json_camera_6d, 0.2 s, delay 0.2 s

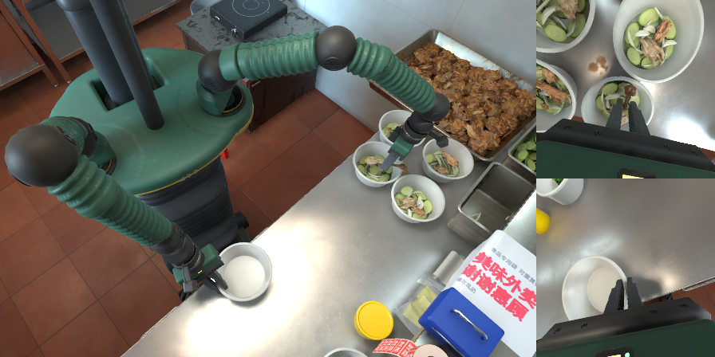R -128 289 959, 36 61 70, -82 56 -7, 9. L 371 -46 1119, -18 51 84, -60 62 -51, 15. Base. Camera 1032, 1 -49 -87
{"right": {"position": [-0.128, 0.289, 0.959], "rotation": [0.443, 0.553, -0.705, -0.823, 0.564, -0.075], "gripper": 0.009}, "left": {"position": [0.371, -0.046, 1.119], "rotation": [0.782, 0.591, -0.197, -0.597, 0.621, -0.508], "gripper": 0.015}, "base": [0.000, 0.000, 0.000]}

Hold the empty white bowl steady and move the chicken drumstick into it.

{"right": {"position": [-0.128, 0.288, 0.959], "rotation": [0.443, 0.554, -0.705, -0.823, 0.564, -0.074], "gripper": 0.007}, "left": {"position": [0.312, -0.028, 1.058], "rotation": [0.780, 0.597, -0.189, -0.593, 0.609, -0.526], "gripper": 0.013}, "base": [0.000, 0.000, 0.000]}
